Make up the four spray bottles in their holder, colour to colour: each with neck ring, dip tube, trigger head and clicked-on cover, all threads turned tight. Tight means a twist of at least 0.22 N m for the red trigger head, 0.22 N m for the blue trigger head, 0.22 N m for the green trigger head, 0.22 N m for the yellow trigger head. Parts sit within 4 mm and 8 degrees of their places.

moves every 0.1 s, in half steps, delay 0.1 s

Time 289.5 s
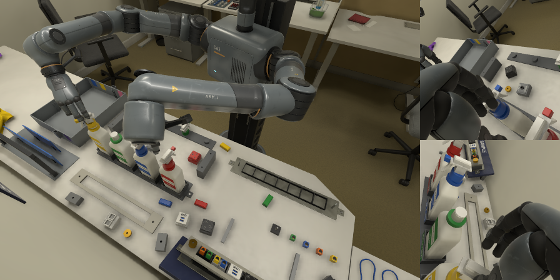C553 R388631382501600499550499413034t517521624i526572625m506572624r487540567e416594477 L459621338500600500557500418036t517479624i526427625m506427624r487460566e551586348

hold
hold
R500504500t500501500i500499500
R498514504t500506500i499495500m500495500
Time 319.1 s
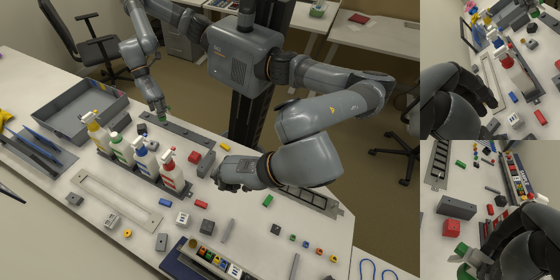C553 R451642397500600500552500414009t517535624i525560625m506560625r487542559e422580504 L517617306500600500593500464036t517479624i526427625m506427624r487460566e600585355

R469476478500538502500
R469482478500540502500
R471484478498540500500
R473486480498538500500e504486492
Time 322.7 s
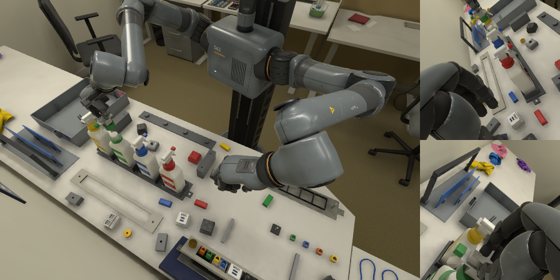C553 R413622369500600500412500547008t517536623i525560625m506559624r486543556e438570449 L517617306500600500593500464036t517479624i526427625m506427624r487460566e600585355

hold
hold
hold
R502506500500496504500
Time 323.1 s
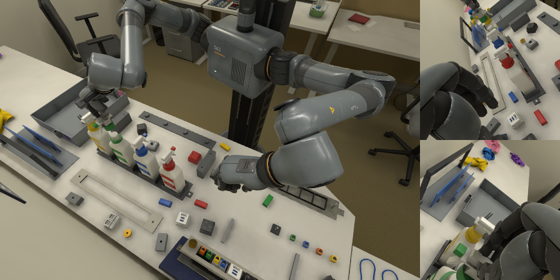C553 R413622369500600500414500551008t517536623i525560625m506559624r486543556e439571447 L517617306500600500593500464036t517479624i526427625m506427624r487460566e600585355

R504514498502494506500
R506520498504494508500
R506524496505494510500
R504524498e504500494
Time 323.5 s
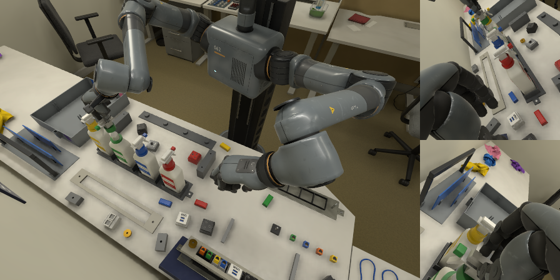C553 R413625369495600502412494548008t517536623i525560625m506559624r486543556e439571447 L517617306500600500593500464036t517479624i526427625m506427624r487460566e600585355

R502522500
R500512502500500500500
hold
hold
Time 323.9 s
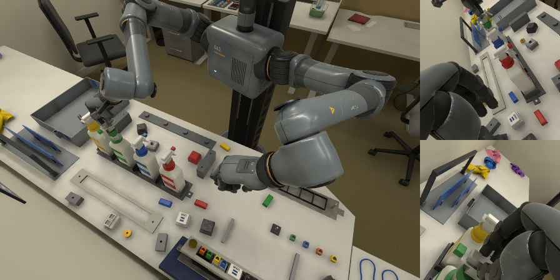C553 R414629369493600503412492546008t517536623i525560625m506559624r486543556e439572446 L517617306500600500593500464036t517479624i526427625m506427624r487460566e600585355

hold
R500506500
R500514500
R500518500
R500516500
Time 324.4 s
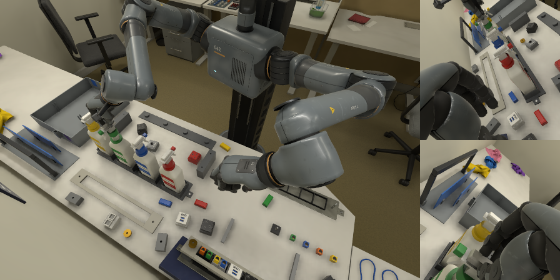C553 R414631369493600503412493546008t517536623i525560625m506559624r486543556e439572446 L517617306500600500593500464036t517479624i526427625m506427624r487460566e600585355

hold
hold
hold
hold
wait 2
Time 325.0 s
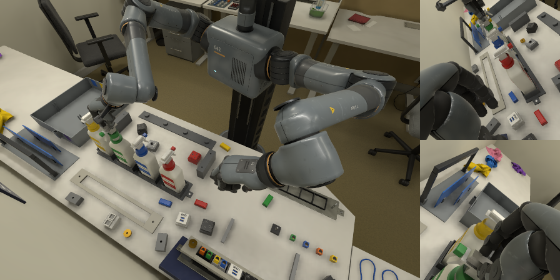C553 R414633368493600503412493546008t517536623i525560625m506559624r486543556e439573446 L517617306500600500593500464036t517479624i526427625m506427624r487460566e600585355

hold
R498504502498500496500
R498510502498500492500t503518493i499488495m500493497
R498512502495500490500
R498510500496504492500
R500506500498528494500
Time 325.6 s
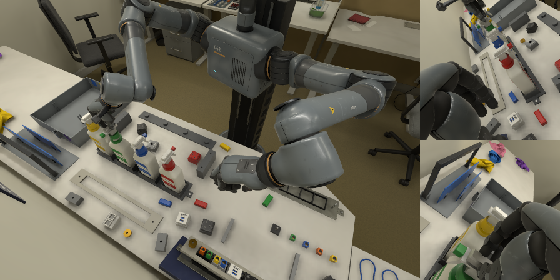C553 R414634369498600501412498547007t517536623i525559624m506559624r486543556e437574447 L517617306500600500593500464036t517479624i526427625m506427624r487460566e600585355

R502502500500548498500e528512460
R502502500500536500500
hold
hold
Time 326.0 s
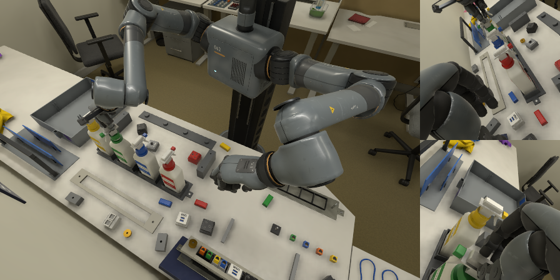C553 R414635368500600500425500566007t516535623i525559624m506559624r486543556e440576442 L517617306500600500593500464036t517479624i526427625m506427624r487460566e600585355

hold
R500502500
hold
Rt502510497i500495498m500496499
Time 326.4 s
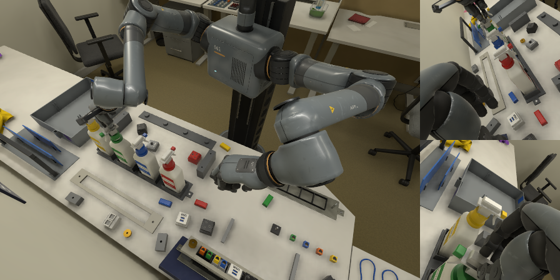C553 R414635369500600500426500567007t516535623i525559624m506559624r486543556e441576442 L517617306500600500593500464036t517479624i526427625m506427624r487460566e600585355

Rt499500500i500499500m500499500e508492498
Rt500499500i500501500m500501500
Rt500499500i500502500m500502500
Rt500499500i500502500m500503500
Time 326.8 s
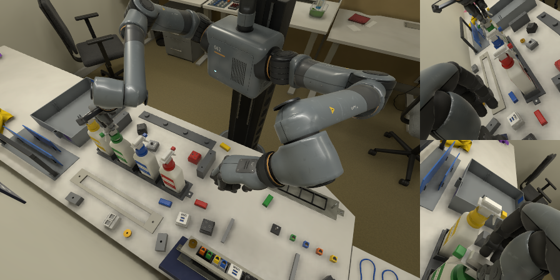C553 R414635369500600500426500567010t516533624i525560624m506560624r486543556e442575442 L517617306500600500593500464036t517479624i526427625m506427624r487460566e600585355

Rt500498500i500503500m500503500
Rt501490500i501509500m500509500r500499504
Rt501488500i501511500m500510500r500499505
Rt501491499i501508500m500507500r500500506
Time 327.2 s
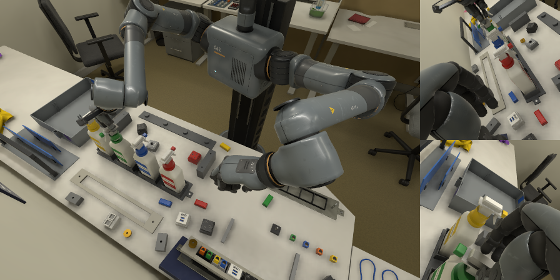C553 R414635369500600500426500567023t517528624i525567624m506567624r487542558e442575442 L517617306500600500593500464036t517479624i526427625m506427624r487460566e600585355

Rt500496499r500499506
Rt500499500r500499505
hold
Rr500499502
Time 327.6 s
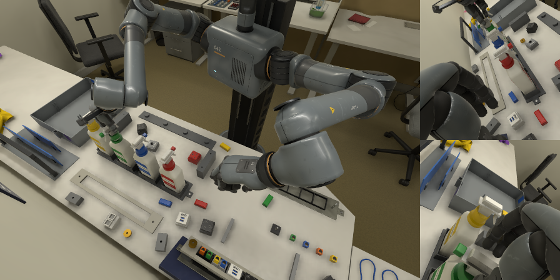C553 R414635369500600500426500567034t517521623i526572624m506572624r487541565e442575442 L517617306500600500593500464036t517479624i526427625m506427624r487460566e600585355

Re508492498
R500490500
R500476500
R500474500500488500500
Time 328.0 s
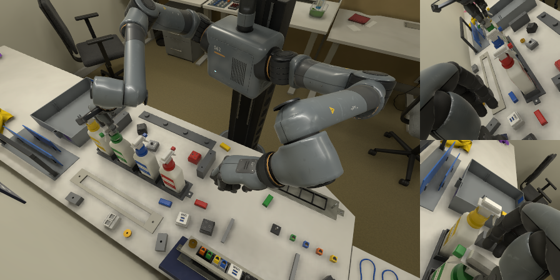C553 R414634369500600500426500567034t517521624i526572624m506572624r487540567e443574441 L517617306500600500593500464036t517479624i526427625m506427624r487460566e600585355

R500486500500466500500
R498496502500438500500e477470551
R498502502500414500500
R498500502500402500500
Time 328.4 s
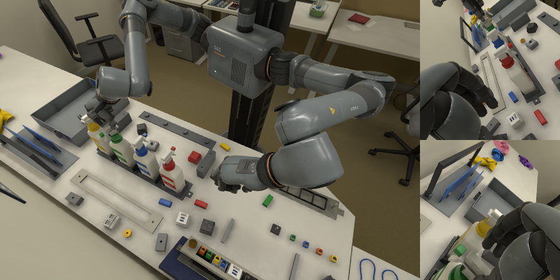C553 R414631368500600500407500538034t517521624i526572624m506572624r487540567e440569447 L517617306500600500593500464036t517479624i526427625m506427624r487460566e600585355

R500500502500398498500
R500500500500396498500
R498502500500396500500
R498502500500396500500
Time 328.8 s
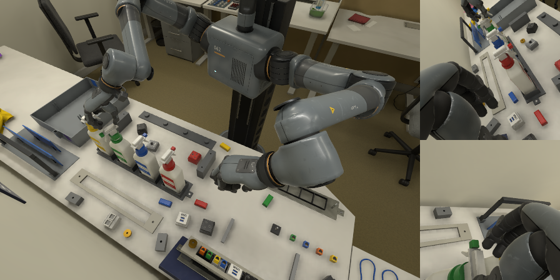C553 R414631368500600500407500462034t517521624i526572624m506572624r487540567e430568466 L517617306500600500593500464036t517479624i526427625m506427624r487460566e600585355

R500502500500398498500e472522568
R498502500500402498500
R498500500500408498500
R498502500500412498500
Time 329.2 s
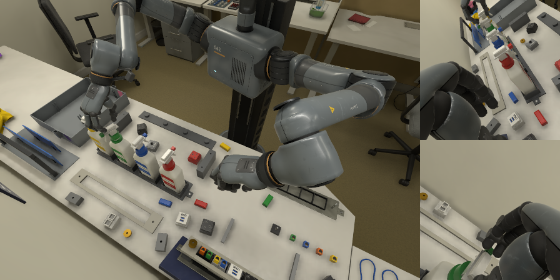C553 R414631369499600501458500409034t517521624i526572624m506572624r487540567e424573481 L517617306500600500593500464036t517479624i526427625m506427624r487460566e600585355

R500502498500412498500e474558498
R500500498500410498500e469582480
R498502500502404498500e478584457
R498502500502400498500
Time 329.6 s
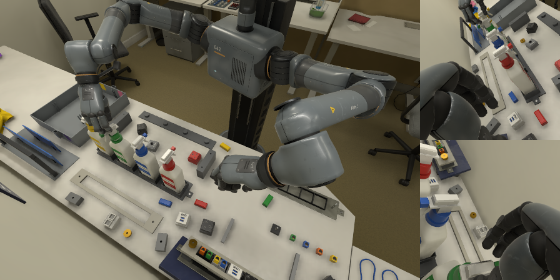C553 R414631368499600500524500403034t517521624i526572624m506572624r487540567e418585481 L517617306500600500593500464036t517479624i526427625m506427624r487460566e600585355

R502502500500412498500
R504500500500432498500
R502500502502458498500
hold
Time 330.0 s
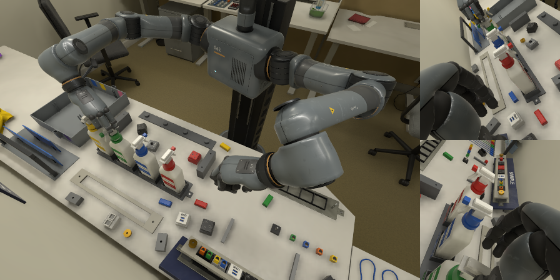C553 R414631368500600499573499432034t517521624i526572624m506572624r487540567e418595467 L517617306500600500593500464036t517479624i526427625m506427624r487460566e600585355

R500500500500498500500
hold
Rt500502500m500499500
R498512502t500505500i500496500m500496500
R496524504t500505500
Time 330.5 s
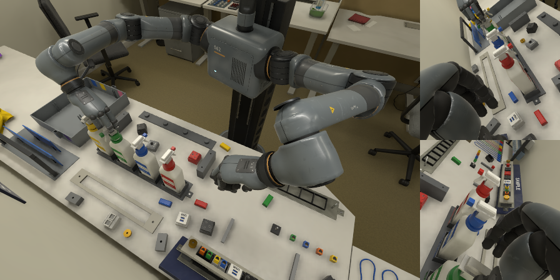C553 R414631368500600500576499435034t517522624i526572624m506572624r487540567e419595465 L517617306500600500593500464036t517479624i526427625m506427624r487460566e600585355

R496524504t500505500m500496500
R498516502t500504500i500496500m500496500
Rt500504500m500496500
Rt500504500i500496500m500496500
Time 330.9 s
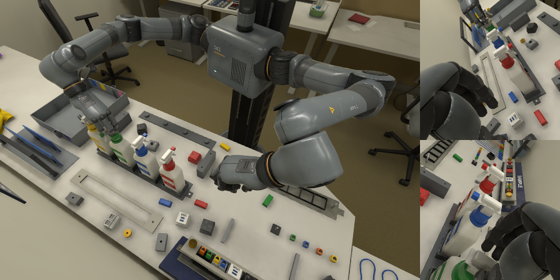C553 R413636369501600500576500434023t517528624i525568624m506567624r487540567e418597466 L517617306500600500593500464036t517479624i526427625m506427624r487460566e600585355

Rt500504500i500496500m500496500
R500500500500504502500t500504500i500496500m500496500
R500500500500532502500t500504500i500496500m500501500e494482534
R498500500500568500500t500499500i500496500m500501500
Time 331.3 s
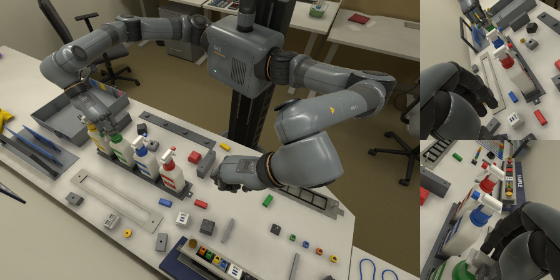C553 R413636369500600500575500434015t517531624i525563624m506563625r487540567e418597466 L517617306500600500593500464036t517479624i526427625m506427624r487460566e600585355

R498502502500588500500i500496500
R498502502500594500500t501507498i500499499m500495498e502452564
R498502502498594500500t501510498r500501498
R500502500498594500500i500501500r500500497
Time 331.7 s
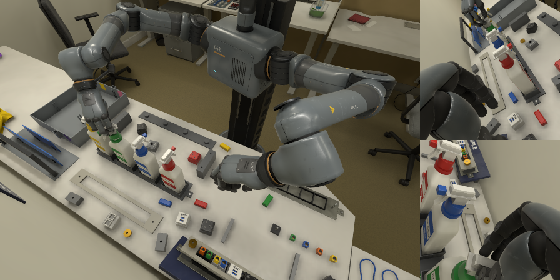C553 R413636369500600501525501403015t516530624i525560624m506564625r487540567e417589479 L517617306500600500593500464036t517479624i526427625m506427624r487460566e600585355

R500502500498592500500r500500497
R498500500500594502500i500499500m500495499r500500498
R498500500500600502500t501506498i500498499
R500500498500604502500e515478447
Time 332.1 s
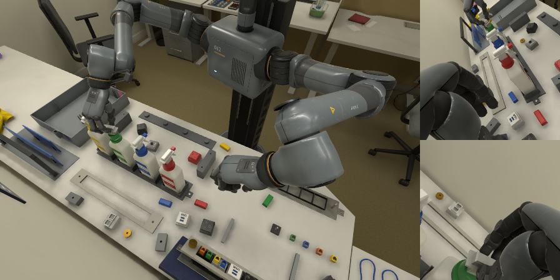C553 R413636369500600500457501410013t517534624i525561624m506564625r487540563e419583482 L517617306500600500593500464036t517479624i526427625m506427624r487460566e600585355

R500500498500608502500
R500500498500610502500e529482414
R500498500500610502500
R500498502500610500500e547488403
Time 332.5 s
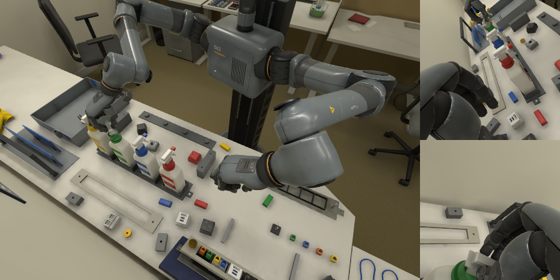C553 R413636369500600500406500467012t517533623i525560624m506563625r487540563e423579469 L517617306500600500593500464036t517479624i526427625m506427624r487460566e600585355

R502498502500610500500
R504498502502604500500t500508498m500495498r500501499e559496408
R504498500502592500500e567488416
R504496500502558500500t501510498i500498500m500494498r500501498
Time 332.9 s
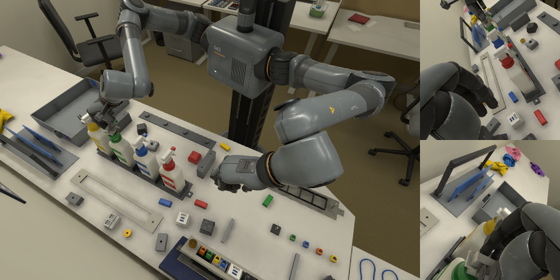C553 R413636369500600499411501545012t517533623i525560624m506563625r487541563e433578449 L517617306500600500593500464036t517479624i526427625m506427624r487460566e600585355

R504496500500522500500t501511497i500497499m500493497r500500498
hold
R500498502500500500500t501513496i500495499m500491497r500500498
hold
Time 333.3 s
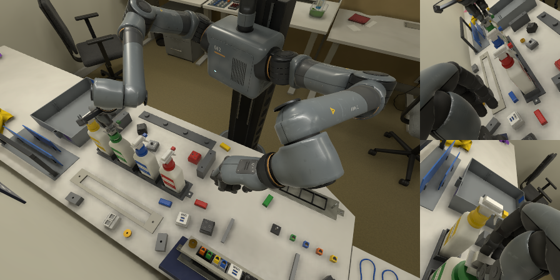C553 R413636369500600500426500567011t517534624i525560624m506563625r487541561e439577443 L517617306500600500593500464036t517479624i526427625m506427624r487460566e600585355

Rt501515495i500494498m500490496
Rt501512496i500495499m500492497
Rt500505499i500498500m500497499e508492498
Rt500499500i500501500m500501500
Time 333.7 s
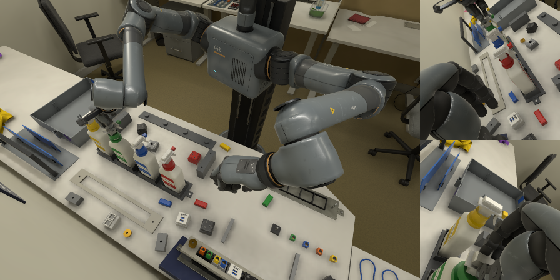C553 R413636369500600500426500567010t517534624i525560624m506563625r487542559e439577442 L517617306500600500593500464036t517479624i526427625m506427624r487460566e600585355

Rt500499500i500502500m500502500
Rt500498500i500502500m500503500
Rt500498500i500503500m500503500
Rt500494500i500505500m500505500r500500501
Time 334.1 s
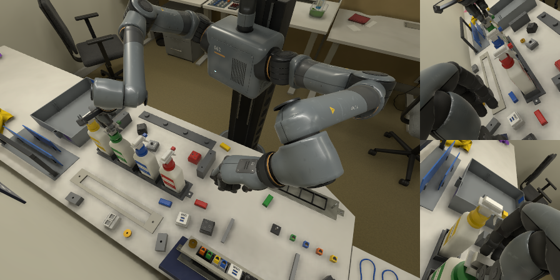C553 R413636369500600500426500567014t516533624i525562625m506565625r487542559e440576442 L517617306500600500593500464036t517479624i526427625m506427624r487460566e600585355

Rt500490500i501510500m500508500r500499504
Ri501508500m500505500r500499505
Rr500499505
Rr500500504
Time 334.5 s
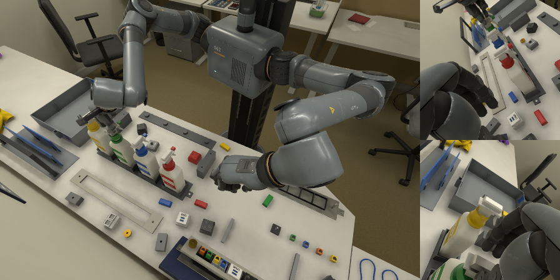C553 R413636369500600500426500567031t516524624i526570625m506572625r487541563e440576442 L517617306500600500593500464036t517479624i526427625m506427624r487460566e600585355

hold
hold
Re506492498
R500498500
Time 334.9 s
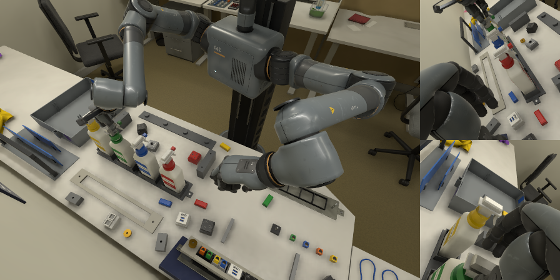C553 R413636369500600500426500567034t516522624i526572624m506572625r487541566e440576442 L517617306500600500593500464036t517479624i526427625m506427624r487460566e600585355

R500480500e510484499
R500462500500498500500
R500468500500478500500
R500490502500452500500
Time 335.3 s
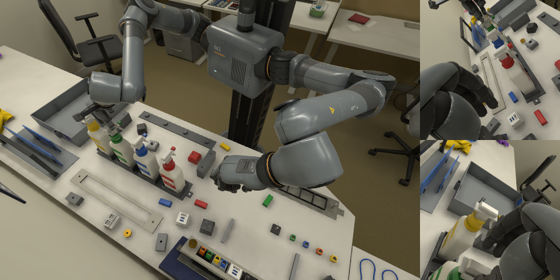C553 R413631369500600500424500565034t516522624i526572624m506572625r487541566e442573442 L517617306500600500593500464036t517479624i526427625m506427624r487460566e600585355

R498500502500426500500
R498500502500406500500
R500500502500396498500
R500500500500392498500
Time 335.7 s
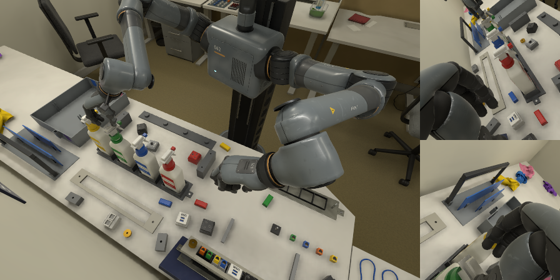C553 R413630369500600500401500511034t516522624i526572624m506572625r487541566e435568455 L517617306500600500593500464036t517479624i526427625m506427624r487460566e600585355

R500502500500392500500
R500502500500392500500e465518586
R500502500500392498500
R500502500500394498500
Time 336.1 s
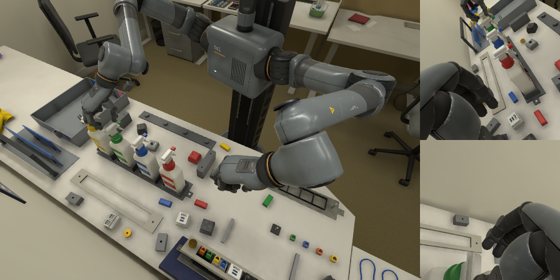C553 R413630369500600501424500435034t516522624i526572624m506572625r487541566e426570474 L517617306500600500593500464036t517479624i526427625m506427624r487460566e600585355

R498500500500400498500e482524539
R498500500500406498500
R500500498500410498500e478550499
R500502498500408498500e471580480
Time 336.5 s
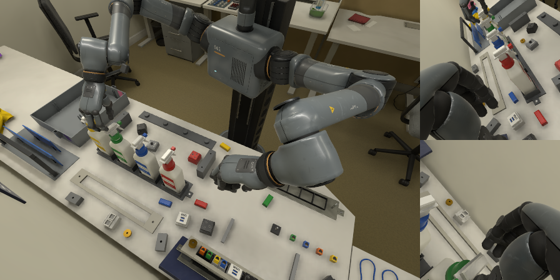C553 R413630369499600500488500401034t516522624i526572624m506572625r487541566e422576483 L517617306500600500593500464036t517479624i526427625m506427624r487460566e600585355

R498502500502406498500e476586459
R498502500502400498500
R502502500502400496500
R504500500500416496500
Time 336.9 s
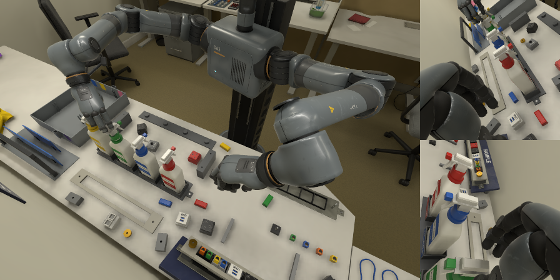C553 R413630369499600500556501417034t516522624i526572624m506572625r487541566e417592475 L517617306500600500593500464036t517479624i526427625m506427624r487460566e600585355

R504500500500438498500
R502500500502468500500
R502500502
hold
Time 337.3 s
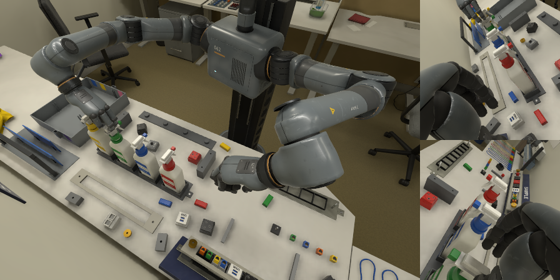C553 R413630369500600500583500444034t516522624i526572624m506572625r487541566e420596462 L517617306500600500593500464036t517479624i526427625m506427624r487460566e600585355

hold
R500500500500500500500
R500500498t500502499m500498499
R500514498t500506499i500496500m500494499
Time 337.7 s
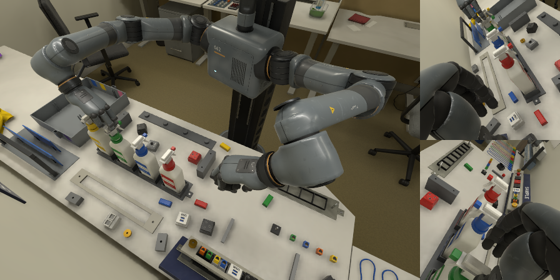C553 R413630369500600500583500444034t516522624i526572624m506572625r487541566e420596462 L517617306500600500593500464036t517479624i526427625m506427624r487460566e600585355

R502530498t500505500
R502532500500502500500i500496500m500495500e496504506
R500520500t500503500i500496500m500496500e498498506
Rt500503500i500496500m500496500e498502500
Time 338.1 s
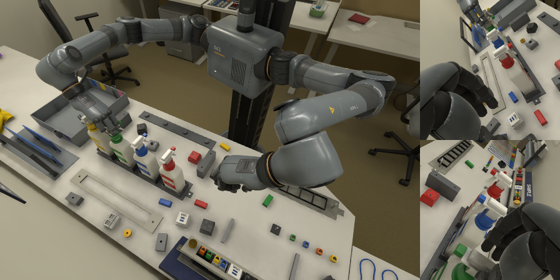C553 R413636369500600500582500443023t516527624i525568624m506566624r487541566e420597462 L517617306500600500593500464036t517479624i526427625m506427624r487460566e600585355

R500502500t500504500i500496500m500496500
Rt500504500i500495500m500496500
Rt500504500i500495500m500496500
R500500500500518500500t500499500i500495500m500501500
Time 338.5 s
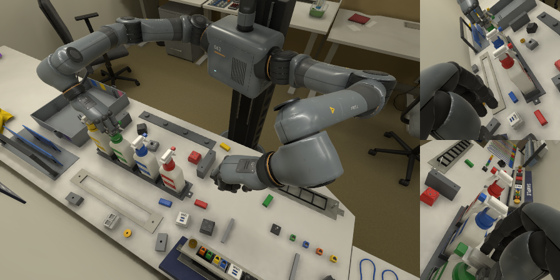C553 R413636369500600500582500443015t516531624i525562625m506561624r487541566e420598462 L517617306500600500593500464036t517479624i526427625m506427624r487460566e600585355

R498500500500542500500i500495500
R496500502500570502500t501507498i500499499m500497499
R496500502500592502500t502509498m500495499r500500498e489464581
R498502500498598500500r500500497
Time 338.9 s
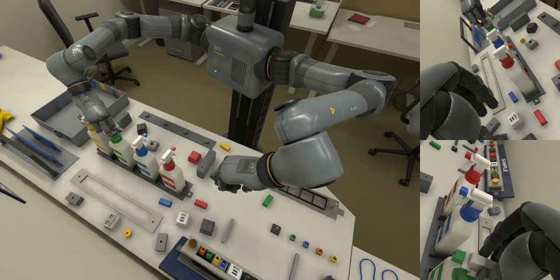C553 R413636369499600501554501416014t516530623i525559624m506562625r487541566e417596471 L517617306500600500593500464036t517479624i526427625m506427624r487460566e600585355

R500502500498596500500e505452554
R500500500498592500500t500506498i500499500m500495498r500500498
R500500500498590500500t500506499i500498500
R500500500500590500500
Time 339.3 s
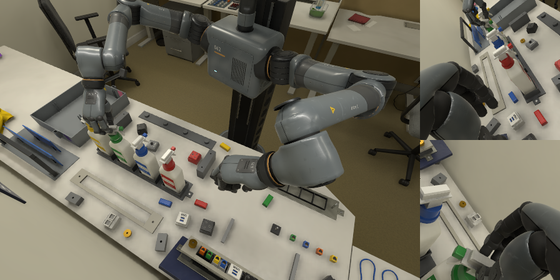C553 R413636369500600500487500401012t517532623i525560624m506562625r487541563e418586483 L517617306500600500593500464036t517479624i526427625m506427624r487460566e600585355

R498500500500596502500
R498500498500604502500e513478453
R500500498498608500500t500507498i500498499m500495498
R500498500498610502500t500508497i500497499m500494498r500500499e525482420
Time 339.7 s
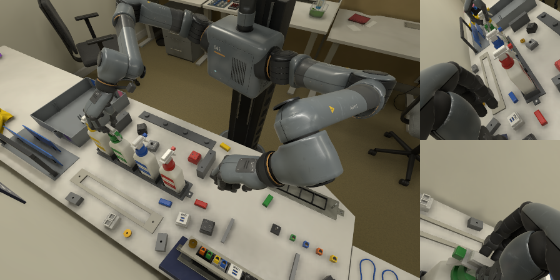C553 R413636369500600500424500435012t517532624i525559624m506562625r487541563e420582478 L517617306500600500593500464036t517479624i526427625m506427624r487460566e600585355

R500498500500608502500t500509497
R502498500502608500500t501510497i500497499m500493498r500501498e545484403
R504498500500608500500
R504496502500606500500t501512497i500496499m500492497r500501498e555498407
